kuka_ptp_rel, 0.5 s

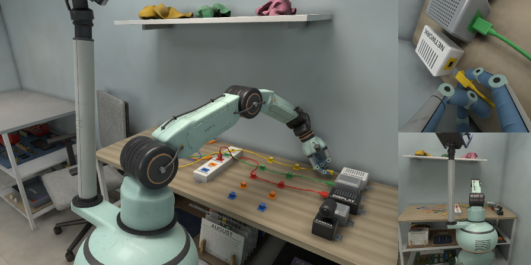R joints 13 61 49 -42 61 -83, 626 -315 31, -3 -63 -78, -4 78 -63, 20, tips 0 27 99, 13 1 146, -13 2 146. Torso joints 228. Base. Camera -486 -518 622, 73 57 -37, 60 -80 -3

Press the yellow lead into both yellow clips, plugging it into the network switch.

PTP_REL {A1 1.14, A2 0.80, A3 -1.61, A4 0.65, A5 -0.08, A6 -1.73}
GRIP(4.5)
